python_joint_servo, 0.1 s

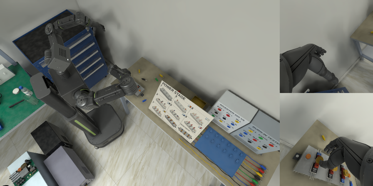R joints 109 26 -117 127 54 -73 109, 444 -40 95, -1 0 -100, 100 2 -1, 33, tips 13 17 104, 18 62 106, 3 62 105, -10 63 102, -23 65 92. L joints 147 78 -117 119 90 -81 40, 448 331 312, 0 0 -100, -100 0 0, 81, tips 13 10 103, 18 -89 104, 3 -90 105, -11 -90 102, -24 -88 86. Torso joints 676. Base. Camera 173 -792 1211, 22 42 -88, 82 -56 -7
right.servo_j([1.895, 0.458, -2.048, 2.218, 0.941, -1.274, 1.910])
right.gripper.move(0.033)
right.move_thumb(0.013, 0.017, 0.104)
right.move_index(0.018, 0.062, 0.106)
right.move_middle(0.003, 0.062, 0.105)
right.move_ring(-0.010, 0.063, 0.102)
right.move_little(-0.023, 0.065, 0.092)
left.servo_j([2.561, 1.362, -2.051, 2.075, 1.564, -1.413, 0.697])
left.gripper.move(0.081)
left.move_thumb(0.013, 0.010, 0.103)
left.move_index(0.018, -0.089, 0.104)
left.move_middle(0.003, -0.090, 0.105)
left.move_ring(-0.011, -0.090, 0.102)
left.move_little(-0.024, -0.088, 0.086)
torso.move(0.676)
base.move(0.000, 0.000, 0.000)

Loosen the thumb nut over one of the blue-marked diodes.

right.servo_j([1.974, 0.292, -2.106, 2.158, 1.134, -1.398, 2.267])
right.move_thumb(0.013, 0.017, 0.105)
left.servo_j([2.562, 1.363, -2.051, 2.076, 1.564, -1.412, 0.697])
